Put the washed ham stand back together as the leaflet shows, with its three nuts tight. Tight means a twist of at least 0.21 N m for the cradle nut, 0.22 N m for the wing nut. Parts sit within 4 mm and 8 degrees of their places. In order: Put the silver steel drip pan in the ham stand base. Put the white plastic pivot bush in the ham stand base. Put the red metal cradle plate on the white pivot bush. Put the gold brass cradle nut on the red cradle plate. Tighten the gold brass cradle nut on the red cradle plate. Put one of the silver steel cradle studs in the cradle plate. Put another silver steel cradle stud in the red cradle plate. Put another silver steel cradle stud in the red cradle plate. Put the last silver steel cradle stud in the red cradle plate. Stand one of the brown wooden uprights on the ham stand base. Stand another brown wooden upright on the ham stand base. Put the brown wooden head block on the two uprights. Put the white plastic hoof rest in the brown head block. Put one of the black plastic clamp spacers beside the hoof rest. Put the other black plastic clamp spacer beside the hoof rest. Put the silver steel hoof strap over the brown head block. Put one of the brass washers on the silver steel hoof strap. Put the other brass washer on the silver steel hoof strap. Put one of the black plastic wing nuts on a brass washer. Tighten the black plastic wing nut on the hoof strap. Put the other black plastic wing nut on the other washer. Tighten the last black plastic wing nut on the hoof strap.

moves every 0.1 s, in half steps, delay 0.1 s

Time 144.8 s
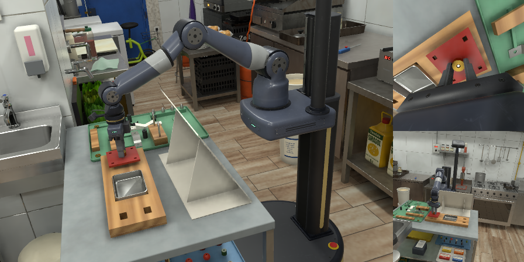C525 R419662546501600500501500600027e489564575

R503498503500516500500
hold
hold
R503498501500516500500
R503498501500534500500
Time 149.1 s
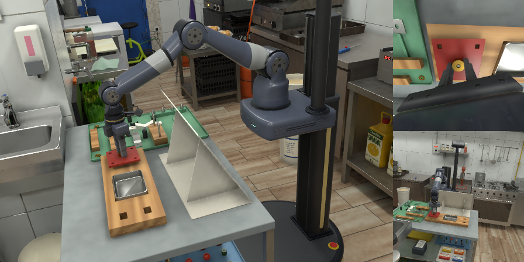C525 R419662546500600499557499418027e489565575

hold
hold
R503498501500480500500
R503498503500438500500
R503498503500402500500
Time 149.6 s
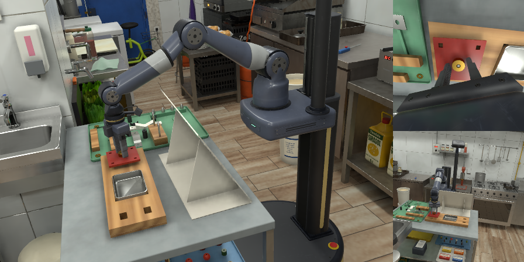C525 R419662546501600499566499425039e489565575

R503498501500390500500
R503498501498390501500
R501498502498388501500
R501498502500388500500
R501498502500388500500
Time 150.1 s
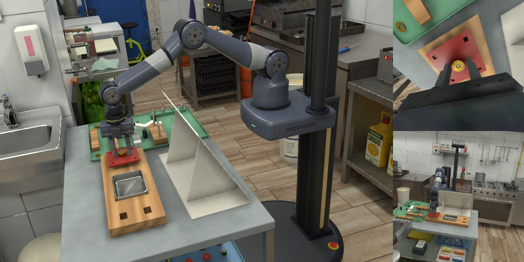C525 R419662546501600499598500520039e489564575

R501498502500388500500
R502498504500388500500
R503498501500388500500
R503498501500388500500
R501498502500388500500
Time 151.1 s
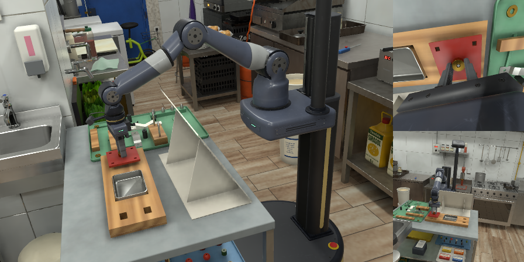C525 R419662546501600500456500590029e489564575

R501498502500500500500
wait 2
R501498502500518500500
R501498502500536500500
R501498502500540500500
R501498502500540500500
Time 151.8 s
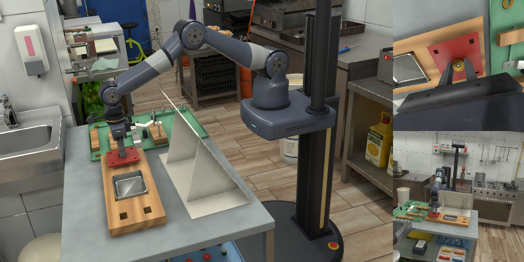C525 R419662546501600500472500596029e489565575

R501498502500542500500
R501498502500542500500
R501498502500542500500
R501498502500540500500
R501498502500540500500
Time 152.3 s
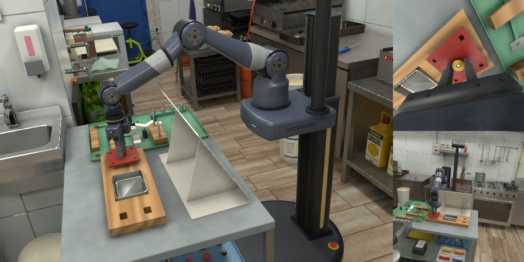C525 R419662546501600500511500599029e489565575

R501498502500540500500
R501498502500542500500
R502498504501542502500
R502498504501540502500
R502498504500540500500
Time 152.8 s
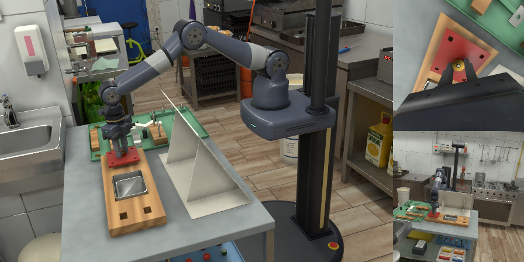C525 R419662546501600500545500589029e489565575

R502498504500540500500
R502498504500540500500
R502498504500540500500
R502498504500540500500
R502498504500542500500
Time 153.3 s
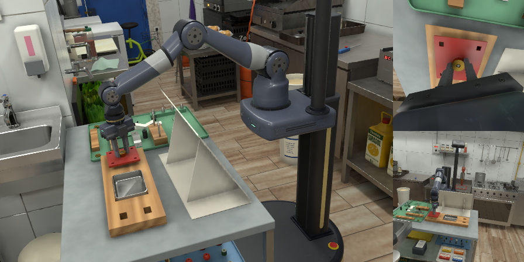C525 R419662546501600499578500563028e489565575

R502498504500542500500
R502498504500540500500
R502498504500540500500
R502498504500540500500
R502498504500540500500
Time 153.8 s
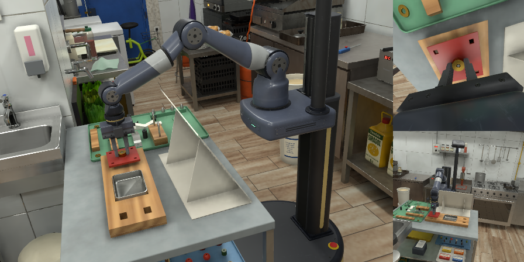C525 R419662546501600499595499531028e489565575

R503498503502540499500
R503498503502540499500
R503498503500542500500
R503498503500542500500
R503498501500540500500
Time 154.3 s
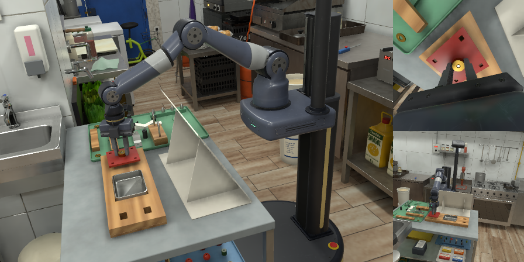C525 R419662546501600499599499489028e489564575

R503498501500540500500
R503498501500542500500
R503498501500542500500
R503498501500540500500
R503498501500540500500
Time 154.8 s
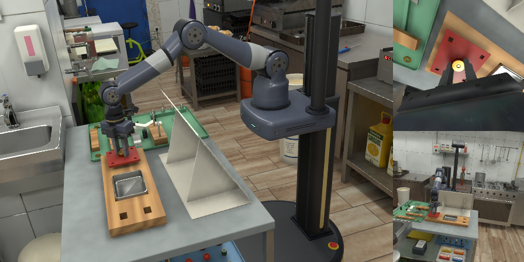C525 R419662546500600499587499451027e489564575

R503498501500540500500
R503498501500540500500
R503498501500540500500
R503498501500538500500
R503498501500524500500
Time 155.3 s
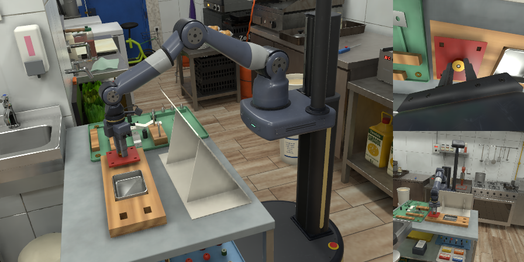C525 R419662546500600499562499422027e489564575

hold
hold
R503498501500500500515
R503498501500500500512
hold
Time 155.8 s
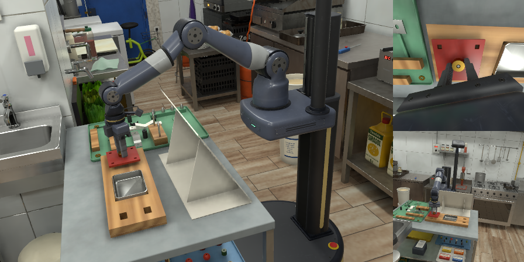C525 R419662546500600499557499418035e489564575

hold
R501498502500492500500
R501498502500452500500
R501498502500410500500
R502498504500392500500
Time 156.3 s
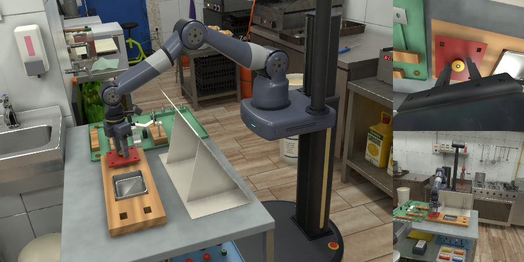C525 R419662546500600500575499434039e489564575

R502498504500388500500
R501498502497388499500
R501498502497388499500
R501498502500388500500
R503498501501388502500
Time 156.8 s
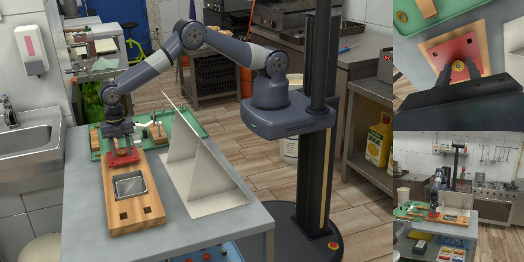C525 R419662546501600499594499534039e489565575

R503498501500388500500
R501498502500386500500
R501498502500388500500
R503498501500388500500
R501498502500388500500
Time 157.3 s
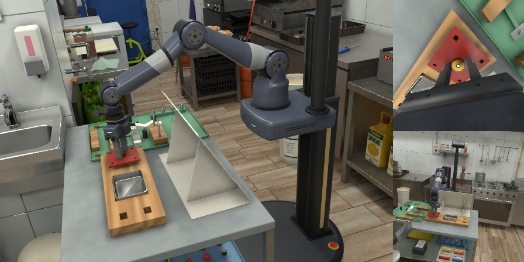C525 R419662546501600500515500599039e489565575

R501498502500396500461
R501498502500436500500
hold
hold
R501498502500500500500
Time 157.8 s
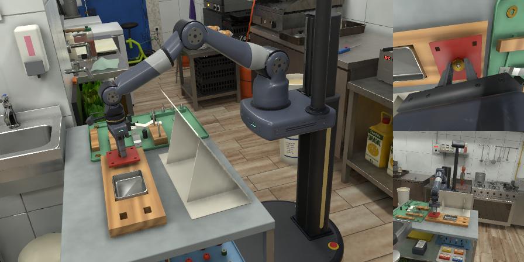C525 R419662546501600501455500590029e489565575

hold
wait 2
R503498501498518501500
R503498501500536500500
R503498501500542500500
R501498502500542500500
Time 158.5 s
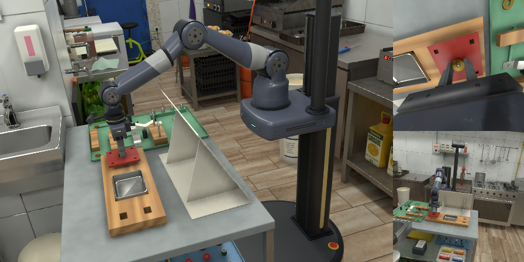C525 R419662546501600500467500595028e489565575

R501498502500540500500
R501498502500540500500
R501498502500542500500
R501498502500542500500
R501498502500532500500
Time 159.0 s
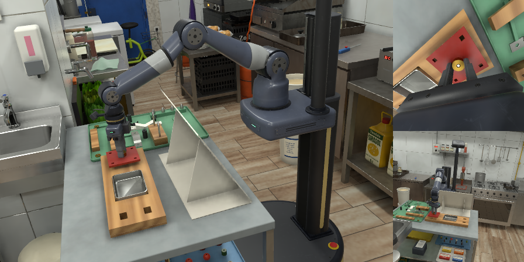C525 R419662546501600500509500600028e489565575

R501498502500488500500
hold
hold
hold
hold
R503498501500508500500
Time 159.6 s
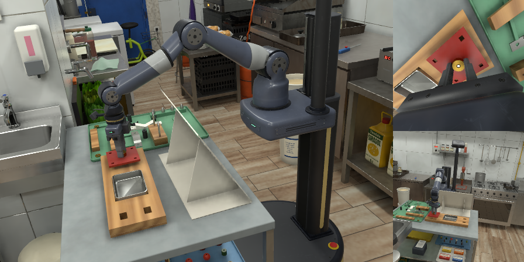C525 R419662546501600500507500600028e489565575

R503498501500516500500
R503498501500520500500
R501498502500496500500
hold
hold
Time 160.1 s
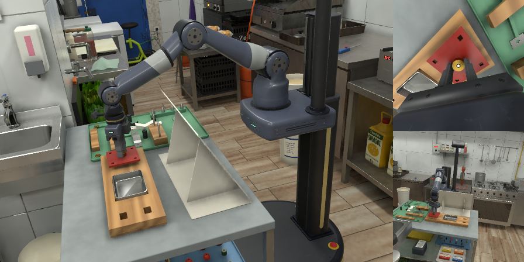C525 R419662546501600500510500599029e489565575

hold
hold
R501498502500500500514
R503498501500500500512
hold
hold
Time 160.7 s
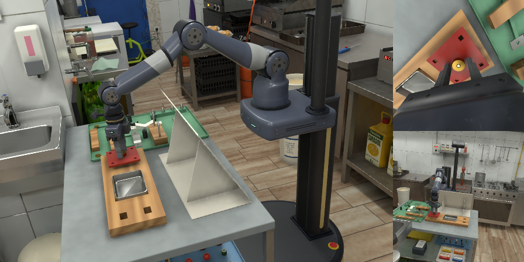C525 R419662546501600500510500600040e489565575

R501496502
R501490502
R501484502
R501474502
R501466502
R502470504
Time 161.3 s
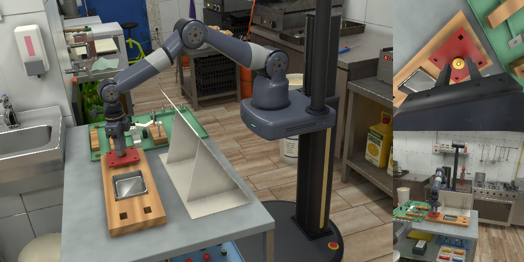C525 R419659546501600500510500600040e490563575

R503482503
R503490501
hold
hold
R502498504
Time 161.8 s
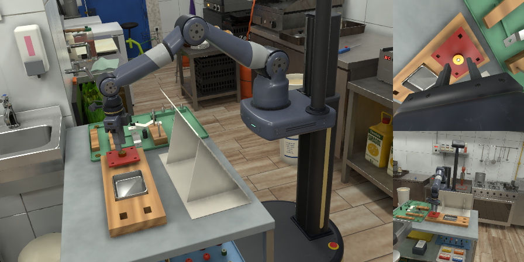C525 R419654546501600500510500600040e491561575

R506490513500496500500
R512476526500492500500
R518458545502486499500
R526442563502480499500
R534434579504476498500
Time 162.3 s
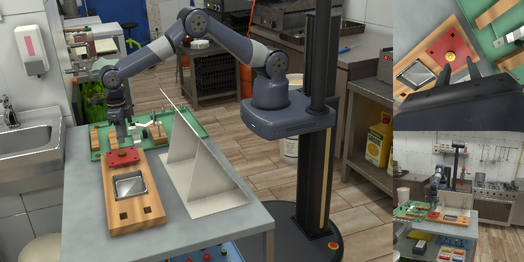C525 R422648553501600501501499600040e493556579

R540434594505470498500
R544448603505466498500
R546466611505464498500
R548490616505462498500
R550510620506460495500
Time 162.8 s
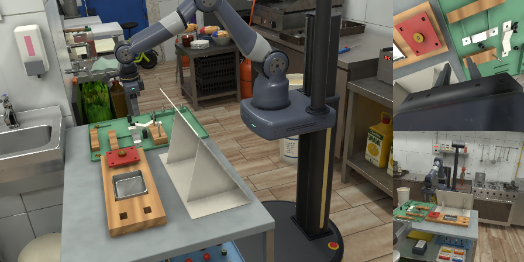C525 R432635577502600505475496597040e505538592

R552524619506460495500
R550532620506460495500
R549534618506462495500
R549536618506462495500
R548536615504462494500
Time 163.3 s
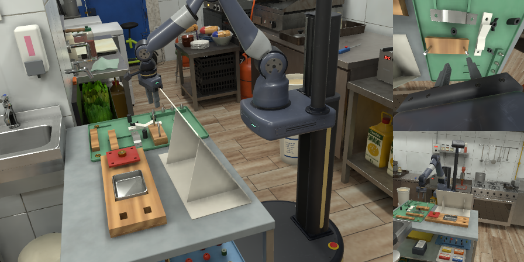C525 R446641610503599511440493580040e511531605

R548534616506460493500
R551534617506460493500
R549534614506462493500
R546534611506464493500
R542532602506466493500
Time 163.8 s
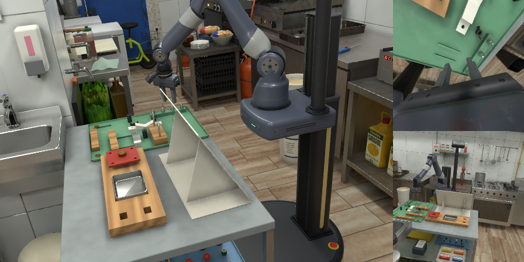C525 R460652644504599516413495549040e513531619

R538532588504470494500
R531528574505476496500
R524524557505482496500
R516518539503488497500
R510514526501492497500
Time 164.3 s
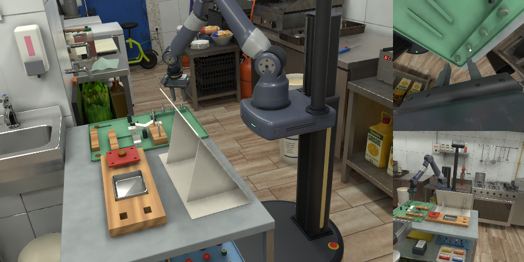C525 R469660665504598520404499527040e512534631

R507508515500494500500
R502502505
R503500501
hold
hold
hold
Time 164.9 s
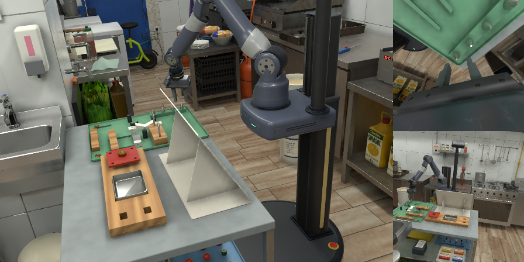C525 R470662668504598520403499524040e512535633

hold
R501500497
R500500496
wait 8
R502500499502500499493
R502502499
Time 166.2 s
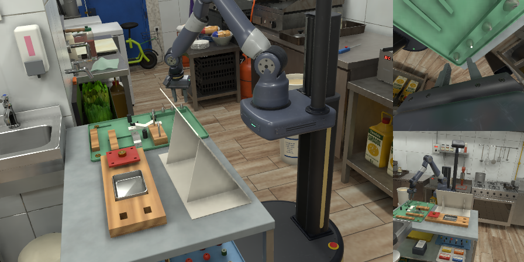C525 R470662667504598520403499524040e512535633

R502506499
R502508499500500500497
R501510497
R501510497
R502510499
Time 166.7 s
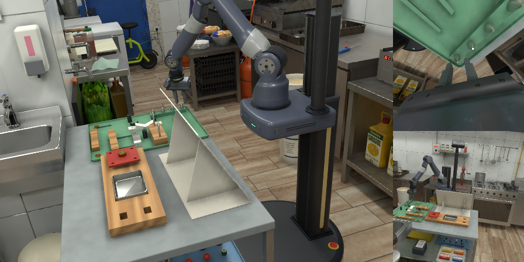C525 R470664667504598521403499524030e510536633

R502508499
R500508500
R500510500
R500510500
R502508499
